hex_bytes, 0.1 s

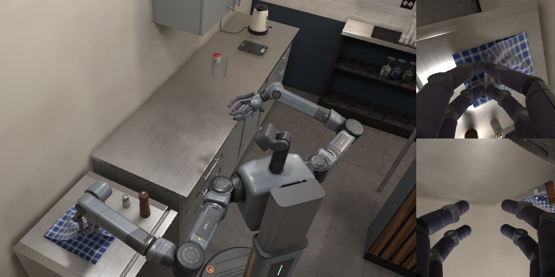R 227 1294 1586, -82 57 -6, 7 0 -100, 49, tips 22 -34 176, 22 34 176, -22 34 176, -22 -34 176. L -427 1386 879, -33 94 4, -68 -27 68, 0, tips 21 6 175, 22 -8 177, -22 -9 177, -22 10 177. Camera 2449, 5 69 72, 100 -7 0

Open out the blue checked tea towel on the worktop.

800800800800800800ACD80080080080080080080080080080080080083184874A793859860FFF800800800800800800800800800800800800
